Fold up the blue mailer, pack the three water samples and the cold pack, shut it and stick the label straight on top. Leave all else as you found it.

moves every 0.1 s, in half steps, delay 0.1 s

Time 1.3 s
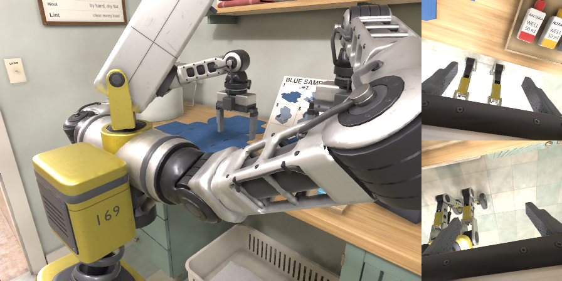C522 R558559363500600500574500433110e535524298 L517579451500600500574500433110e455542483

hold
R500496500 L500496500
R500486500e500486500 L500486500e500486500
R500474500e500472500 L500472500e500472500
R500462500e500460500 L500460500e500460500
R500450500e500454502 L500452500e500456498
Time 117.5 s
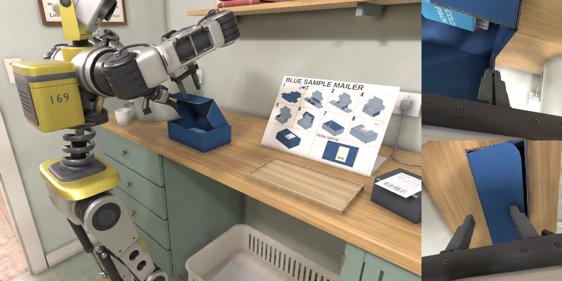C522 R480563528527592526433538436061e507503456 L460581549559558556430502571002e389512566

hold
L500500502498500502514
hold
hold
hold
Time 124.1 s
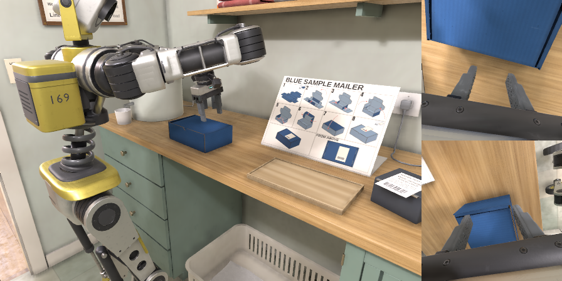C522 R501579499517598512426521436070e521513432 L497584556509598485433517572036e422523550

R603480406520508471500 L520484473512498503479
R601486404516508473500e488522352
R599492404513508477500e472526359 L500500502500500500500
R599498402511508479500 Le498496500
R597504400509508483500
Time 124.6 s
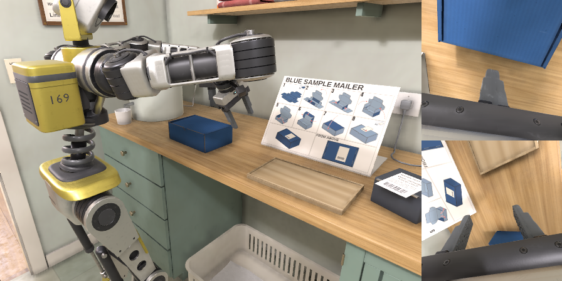C522 R528575473541588525430548447070e520517392 L500581552507599492432511573000e425519546

R596508398505508486460
R596512398503508486500
R596510398505508486500
R594510398505508488500
R594510398505508488500
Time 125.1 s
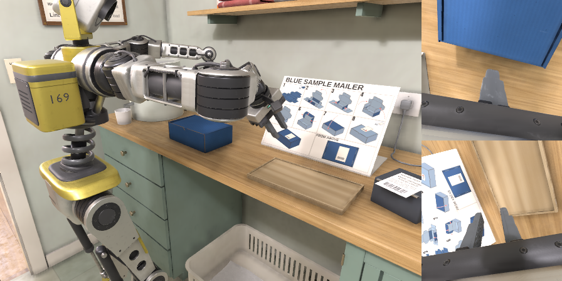C522 R553577446553580527434560455030e504529364 L500581552507599492432511573000e425519546

R595514400505510486500e450526459
R593522401505510486500e458522468
R591530401507508484500e469518480
R589536401507508484500e479510487
R587542403507508484500e492502494
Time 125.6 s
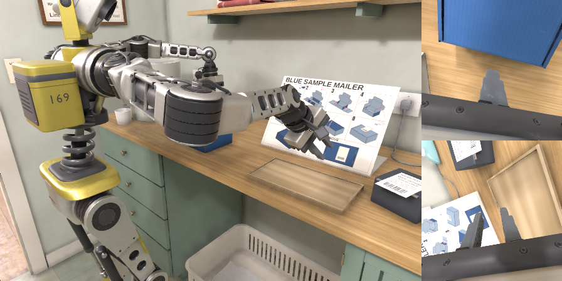C522 R578583419565571527439570463030e492535354 L500581552507599492432511573000e425519546

R587544405507510484500e506496504
R587548405507510484500e519494513
R581542411507508484500e533486522
R551524445
R519510481502502496500
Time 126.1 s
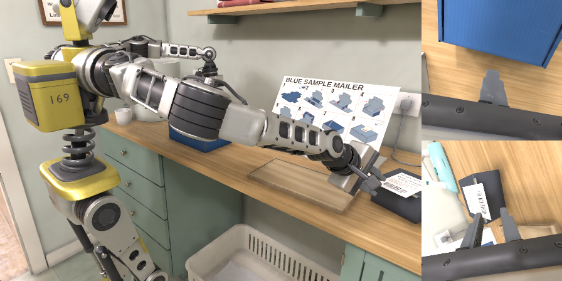C522 R599594394577559525447580472030e494534356 L500581552507599492432511573000e425519546

hold
hold
hold
R500500502
R513502509
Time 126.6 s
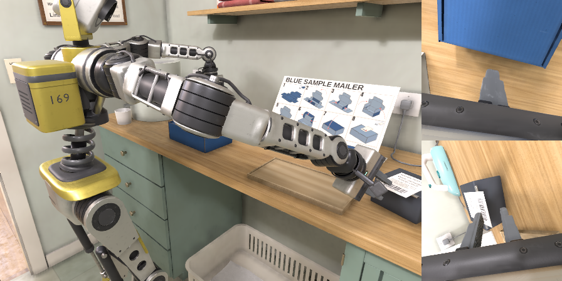C522 R600595393577558525448581473030e496533357 L500581552507599492432511573000e425519546

R535510522
R548514527
R543510524
R527496515
R510480505
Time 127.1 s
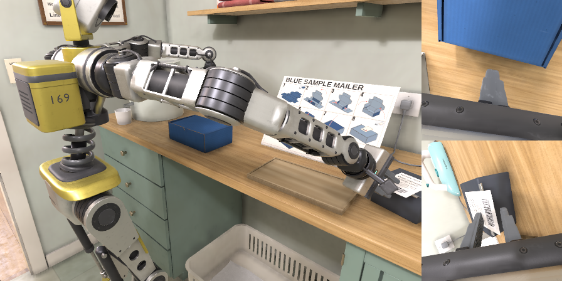C522 R609597399577558525448581473030e505531366 L500581552507599492432511573000e425519546

R502478500500502500470
R498488498
R500496500
hold
R490476495498500504500
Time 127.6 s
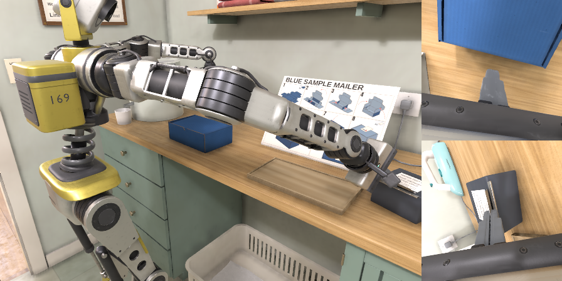C522 R610593399578558525448581473000e505530366 L500581552507599492432511573000e425519546

R473428489495500510500e464498460
R448402505493498514500e451498451
R426414534491496515500
R413442561491494513500 L500502500
R408464579495494510500
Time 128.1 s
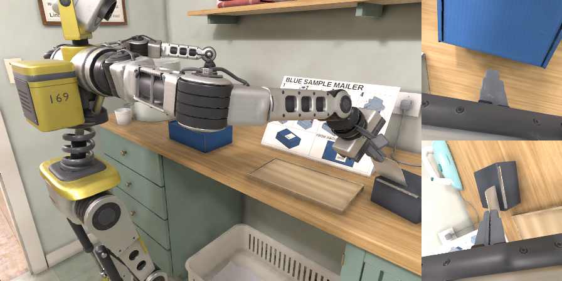C522 R598576402571567522441574468000e496530357 L500581552507599492432511573000e425519546

R405480588495494510500
R405486594495494510500
R405486594495494510500
R403488594495494510500
R403490596496494508500
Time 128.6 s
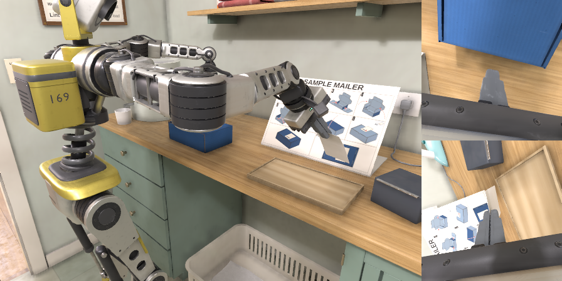C522 R573570426564574522437567461000e494530355 L500581552507599492432511573000e425519546

R405492598496494506500
R407494597496494506500
R409496597496492506500
R409496597498492504500
R409496595498494504500
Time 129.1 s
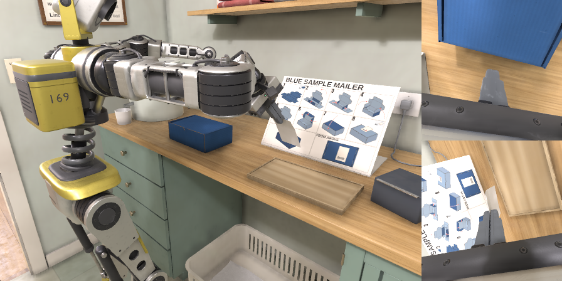C522 R548568451558578523436562455000e505527365 L500581552507599492432511573000e425519546

R409496595498494504500e564476601 Le500502500
R409496595496494504500e559468617
R411494597496494504500
R411498599498494504500
R418500603498494504500
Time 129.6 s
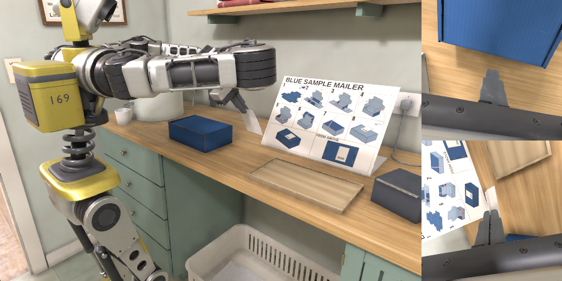C522 R525567477555580524436558450000e521522393 L500581552507599492432511573000e425519546

R424504604498492504500
R428506610500492502500
R432510614500494500500e480494641
R434510614500494500500e469494630
R434510614502492500500e457502623
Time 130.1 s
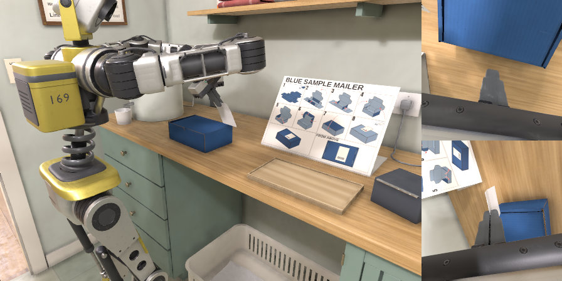C522 R505568506552581526438557446000e522519432 L500581552507599492432511573000e425519546

R436510614502492500500e448504613
R436510616502494500500
R451508591500494500500
R475504546
R497500510502498500500
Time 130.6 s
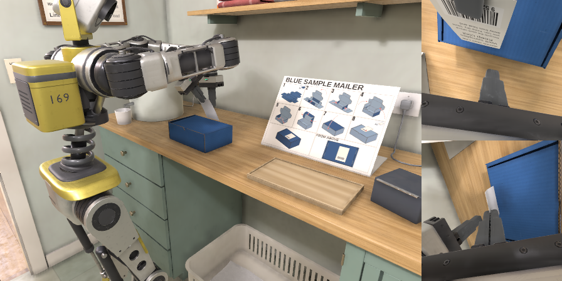C522 R490571533551581528441557443000e509520461 L500581552507599492432511573000e425519546

hold
hold
hold
hold
R502498498
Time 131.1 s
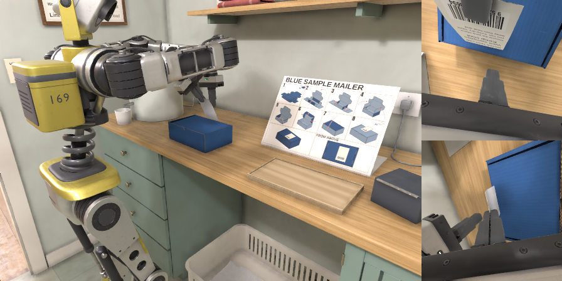C522 R490571533551581529441557443000e508520462 L500581552507599492432511573000e425519546

hold
hold
hold
R498512498
R494524492
R481532483
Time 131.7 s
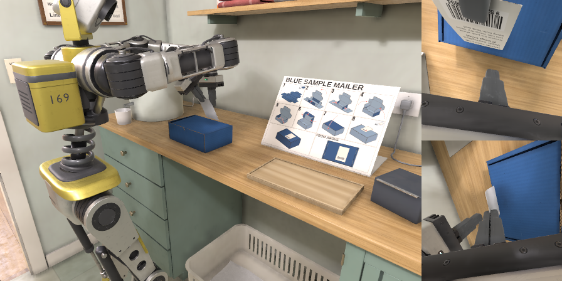C522 R490571533551581529441557443000e508520461 L500581552507599492432511573000e425519546

R472534474 L500502496
R468540470 L493510474
R472546474 L487520451502498502500
R479548481 L484528437508498508500
R487546489 L485532439515500513500
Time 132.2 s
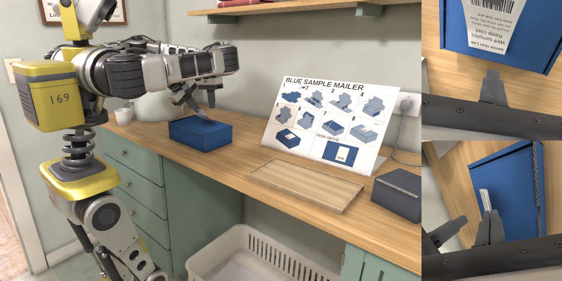C522 R484581527551581529441557443000e508525462 L499584546507599492432510572000e424518547

R494540494 L485536455511500511500
R498532496 L487536477504500506500
R500518500 L492524492
R500506500 L498508498
hold
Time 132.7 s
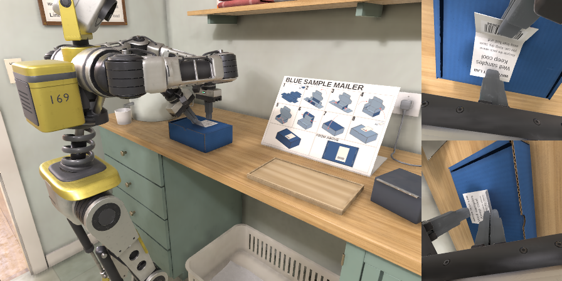C522 R482591525551581529441557443000e508530463 L495592537500600500431500572000e426519545

hold
L500516500
L500532500e502512498
L500532500e506512496
R500500500500500500514 L500522500
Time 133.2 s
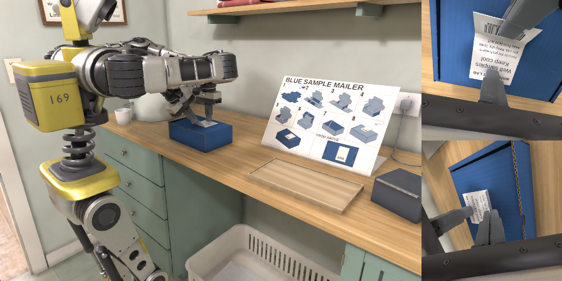C522 R482591525551581529441557443000e508530463 L495595537500600500431500573000e426520545

hold
L500520502
hold
R500496500
R490480495 L500520500
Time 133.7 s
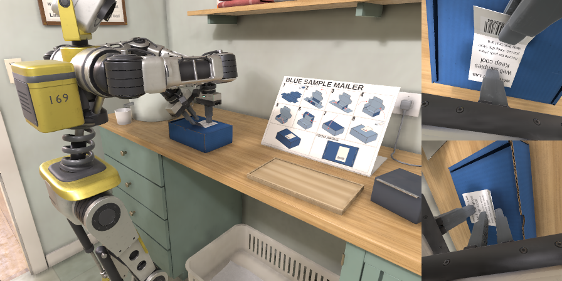C522 R482590525551581529441557443014e508530463 L495596537501600500431500573000e427520545

R481466481
R487472443
R507490405 L498516500
R538498394 L496500496
R562498398 L489482491
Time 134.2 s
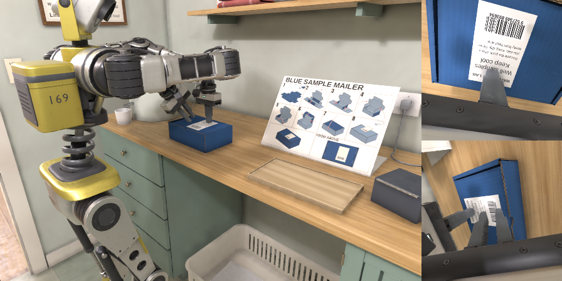C522 R479585513551581530441557443014e511527458 L495596537501600500431500573000e427520545

R577494406498502502500 L472480474
R583490411498500506500 L460492462
R588484425497498514500 L468512470
R592478435495494520516 L487520487
R595470445495492526500 L496524496
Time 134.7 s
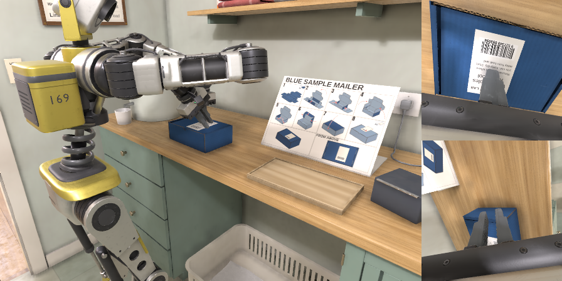C522 R499583489546584529439554442014e524524423 L489594531500600500431500573000e423516548

R597466450496492532500 L498522500
R598464454494492534500e472492387 L500520500
R592466459496492530500e474492421
R559478475497494518500e486500461
R522494491498496508500e495504490 L498516500
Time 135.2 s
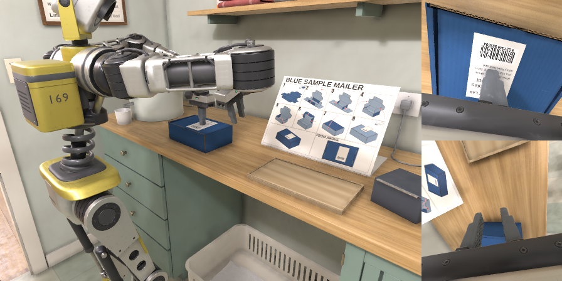C522 R523574475519594528431533436030e519522388 L489596530501600500431500572000e423517548

L496498496
L489480491
L474478473
L460492460
L468512470
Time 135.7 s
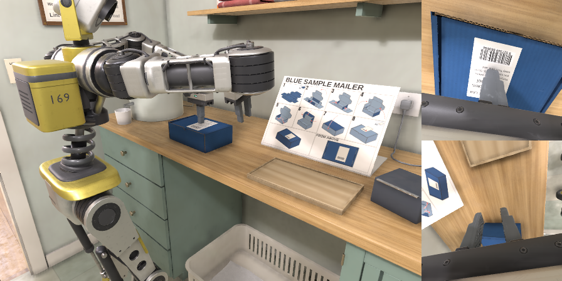C522 R526573474515595528431531434030e518522386 L486593528500600500431500573000e421514549

L485522489
L496526496
L500522500
L500520500
hold
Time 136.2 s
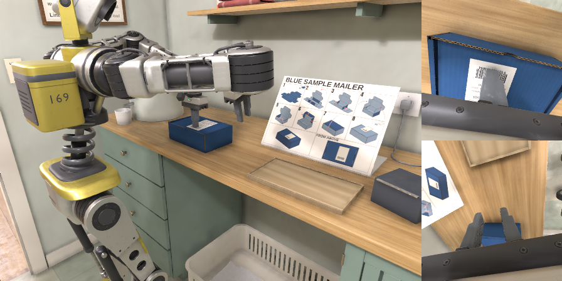C522 R526573474516595528431531434030e518522386 L482596524501600500431500572000e420514550

hold
L500512500
L500476500494502496500
L494434504487502491500
L477412523489506491500
L454424543494510494530
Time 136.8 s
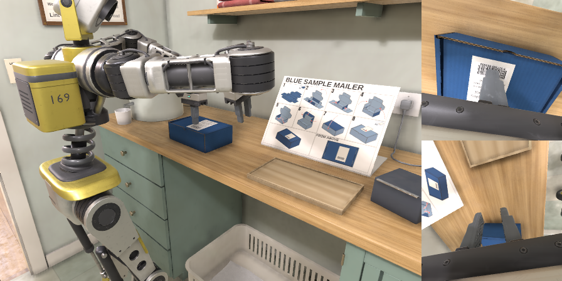C522 R526573474515595528431530434030e518522386 L481590524504600496432505573000e416511553

L439450560500514500500e424470534
L430470570502518504500e422478530
L424478572504520504500
L424480574504518504500
L424480574506518504500
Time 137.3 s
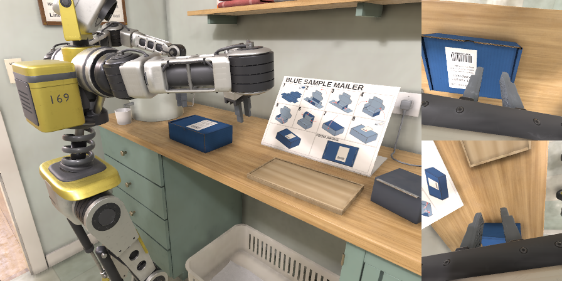C522 R526573474515595528431531434030e518522386 L465577540504600495442507581030e396505562

L424482574506518506500
L424480574504518506500
L430482568504518504500
R500500500 L456490543504512502500
L483498515502504502500
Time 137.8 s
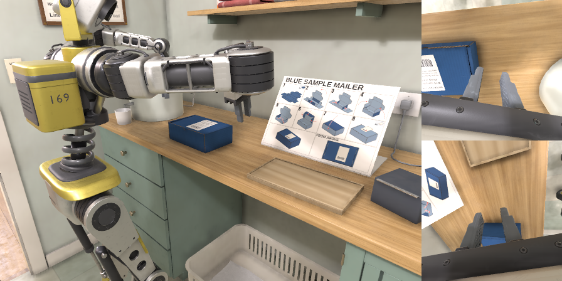C522 R526573474515595528431531434030e518522386 L446572559501600499457501590030e374505566

hold
L502500500
hold
hold
hold
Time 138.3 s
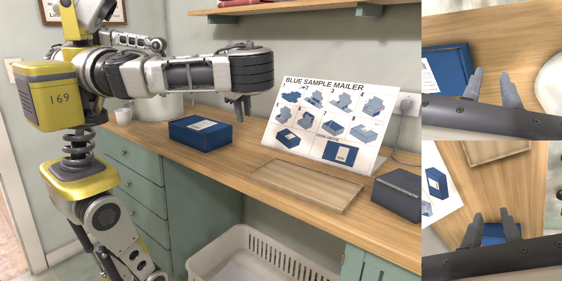C522 R526573474515595528431531434030e518522386 L444571561500600500458500591030e372506566

hold
hold
hold
hold
hold
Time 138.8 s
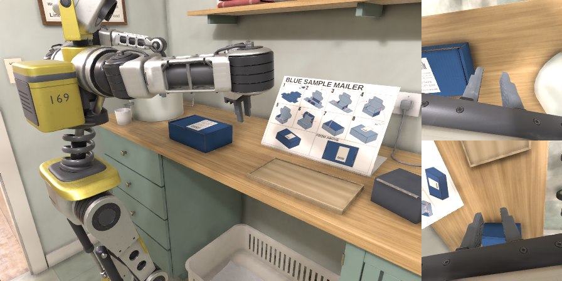C522 R526573474515595528431531434030e518522386 L444571561500600500458500591030e372506566

done
